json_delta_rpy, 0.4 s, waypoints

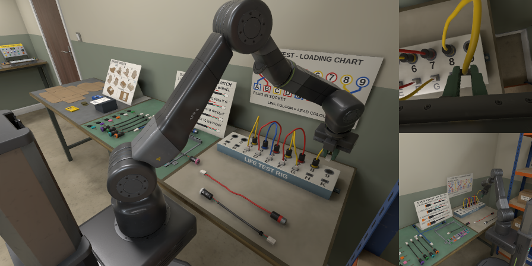R 606 -371 155, 39 -1 -92, -10 -99 -3, 16. Base. Camera -144 -414 605, 65 56 -51, 65 -76 -2

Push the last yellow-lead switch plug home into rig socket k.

{"arm": {"position": {"x": -12.5, "y": -13.1, "z": -62.0}, "rotation": {"roll": -1.2, "pitch": -4.9, "yaw": 6.0}, "grip": 0.00}}
